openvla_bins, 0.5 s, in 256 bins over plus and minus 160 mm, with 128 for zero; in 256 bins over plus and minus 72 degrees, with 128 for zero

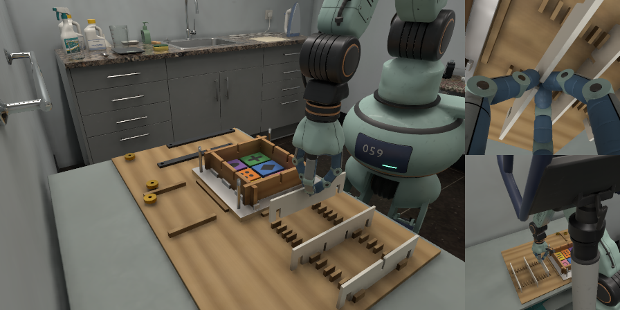R 160 64 609, 1 89 46, 53 39 -75, 2, tips 0 -12 145, 6 5 144, -6 4 144. Base. Camera 446, -1 -89 -46

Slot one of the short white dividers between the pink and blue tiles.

92 64 169 131 127 129 0 128 128 128 128 128 128 128 128 128 128 128 128
